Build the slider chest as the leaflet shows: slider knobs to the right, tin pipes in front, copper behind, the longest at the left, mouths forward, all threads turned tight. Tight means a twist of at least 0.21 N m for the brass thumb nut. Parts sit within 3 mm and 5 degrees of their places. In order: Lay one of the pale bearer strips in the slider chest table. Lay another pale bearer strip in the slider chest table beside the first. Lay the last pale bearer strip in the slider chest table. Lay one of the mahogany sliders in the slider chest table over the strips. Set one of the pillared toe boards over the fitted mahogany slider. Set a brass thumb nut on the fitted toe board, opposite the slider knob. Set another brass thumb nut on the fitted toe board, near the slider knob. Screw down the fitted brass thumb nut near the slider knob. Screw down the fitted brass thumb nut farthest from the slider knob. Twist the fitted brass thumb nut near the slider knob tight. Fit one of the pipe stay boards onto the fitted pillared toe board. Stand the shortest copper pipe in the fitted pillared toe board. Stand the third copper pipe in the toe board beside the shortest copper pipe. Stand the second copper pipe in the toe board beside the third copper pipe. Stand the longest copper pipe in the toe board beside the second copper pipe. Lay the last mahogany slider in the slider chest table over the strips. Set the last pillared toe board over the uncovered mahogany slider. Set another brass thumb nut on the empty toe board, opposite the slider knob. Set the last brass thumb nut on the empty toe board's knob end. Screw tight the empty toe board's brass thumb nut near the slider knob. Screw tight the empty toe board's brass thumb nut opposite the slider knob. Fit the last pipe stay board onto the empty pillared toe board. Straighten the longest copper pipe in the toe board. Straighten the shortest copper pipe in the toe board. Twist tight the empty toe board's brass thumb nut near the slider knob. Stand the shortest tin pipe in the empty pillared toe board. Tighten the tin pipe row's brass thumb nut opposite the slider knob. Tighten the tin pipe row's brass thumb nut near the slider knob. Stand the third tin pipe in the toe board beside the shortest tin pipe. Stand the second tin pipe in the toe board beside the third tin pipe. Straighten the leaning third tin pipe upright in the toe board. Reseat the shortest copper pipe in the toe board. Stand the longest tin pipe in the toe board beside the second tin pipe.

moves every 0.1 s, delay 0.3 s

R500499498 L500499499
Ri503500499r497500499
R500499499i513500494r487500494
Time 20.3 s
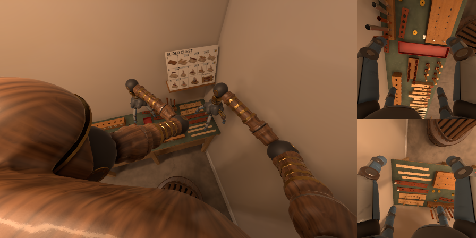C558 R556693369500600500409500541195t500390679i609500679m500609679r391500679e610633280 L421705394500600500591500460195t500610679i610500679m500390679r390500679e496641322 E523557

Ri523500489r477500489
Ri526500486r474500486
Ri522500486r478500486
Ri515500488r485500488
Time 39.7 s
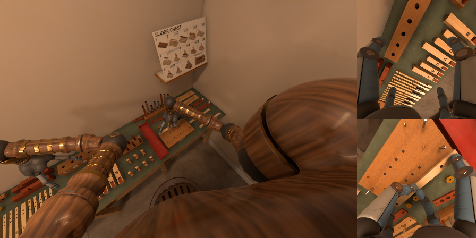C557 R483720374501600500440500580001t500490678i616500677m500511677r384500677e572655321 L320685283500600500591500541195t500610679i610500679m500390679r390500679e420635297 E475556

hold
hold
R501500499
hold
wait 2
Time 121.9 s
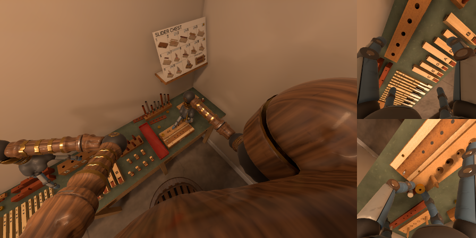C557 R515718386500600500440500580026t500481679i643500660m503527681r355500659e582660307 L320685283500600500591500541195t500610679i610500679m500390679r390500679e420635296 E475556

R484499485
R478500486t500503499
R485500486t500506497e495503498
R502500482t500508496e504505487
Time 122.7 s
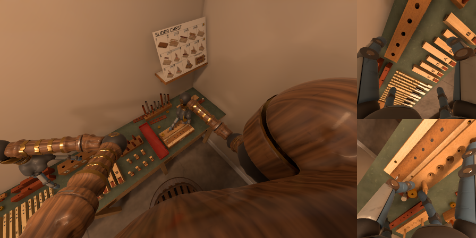C557 R509718382500600500440500580018t500481678i643500660m500519679r355500659e580661307 L320685283500600500591500541195t500610679i610500679m500390679r390500679e421635296 E475556

R517500508
R506499510m494491496
R499499508m497492496
R498499503m500498499
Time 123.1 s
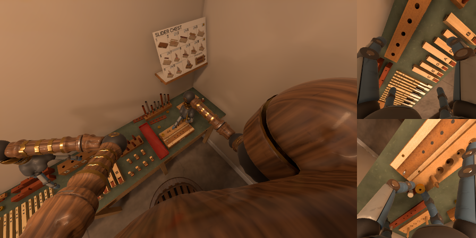C557 R516719386500600500440500580027t500481679i643500660m502527682r355500659e582660306 L320685283500600500591500541195t500610679i610500679m500390679r390500679e421635296 E475556

hold
Rm502501501
hold
R497500502
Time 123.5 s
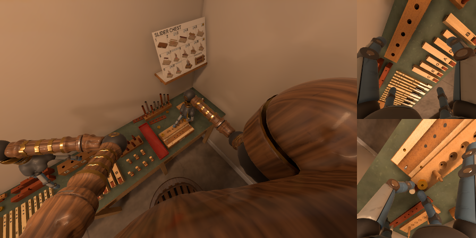C557 R515719389500600500440500580018t500480679i643500660m498518678r355500659e582659309 L320685283500600500591500541195t500610679i610500679m500390679r390500679e420635296 E475556

R492500506
R489499500
R489499488
R485499483
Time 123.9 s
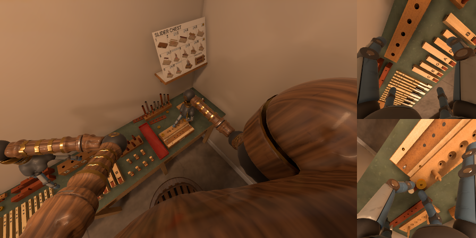C557 R515719390500600500440500580019t500480679i643500660m500519679r355500659e581658310 L320685283500600500591500541195t500610679i610500679m500390679r390500679e420635297 E475556

R478500486t500504498e492502502
R485499487t500507497
R502499483t500508496
R513500489
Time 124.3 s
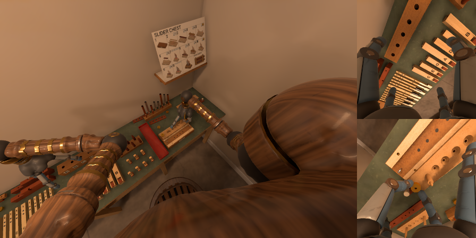C557 R509719387500600500440500580025t500475681i643500660m500519679r355500659e579659310 L319685283500600500591500541195t500610679i610500679m500390679r390500679e420635297 E475556

R514499504t500500499
R516499512t500498501m499500500
R521500510
R514500511m494496498
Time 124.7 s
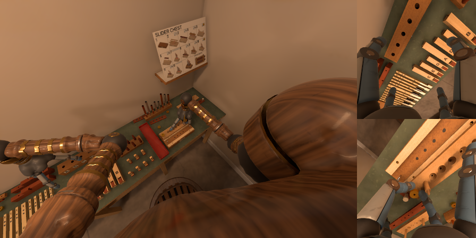C557 R510719383500600500440500580018t500482678i643500660m503520679r355500659e580661306 L320685283500600500591500541195t500610679i610500679m500390679r390500679e421635297 E475556

R498499516m494491496
R488499510m496492496
R487499493m499498499
R484499485e495504497
